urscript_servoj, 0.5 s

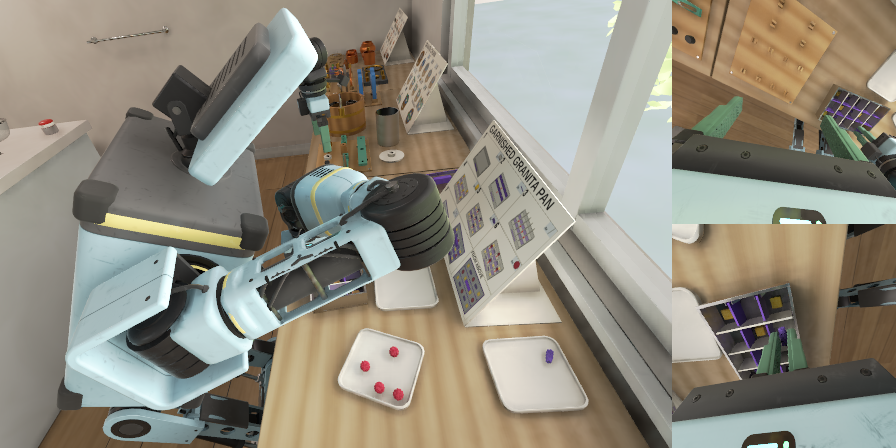R joints 139 7 -103 130 -84 71 37, 282 4 68, 1 1 -100, -99 14 -1, 11. L joints 155 65 -94 121 -64 105 -121, 391 301 257, 1 0 -100, 0 -100 0, 110. Torso joints 340. Base. Camera 254 -605 659, 12 79 -60, 96 -24 -13
servoj([2.4268, 0.1297, -1.8027, 2.2631, -1.4622, 1.2346, 0.6508]) # right
rq_move(229) # right
servoj([2.7097, 1.1298, -1.6373, 2.1156, -1.1163, 1.8281, -2.1048]) # left
rq_move(0) # left
set_torso([0.340])
set_base([0.000, 0.000, 0.0000])

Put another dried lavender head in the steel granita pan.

servoj([2.3918, 0.1222, -1.8370, 2.2458, -1.4990, 1.2182, 0.6451]) # right
rq_move(233) # right
set_base([0.000, 0.000, 0.0001])
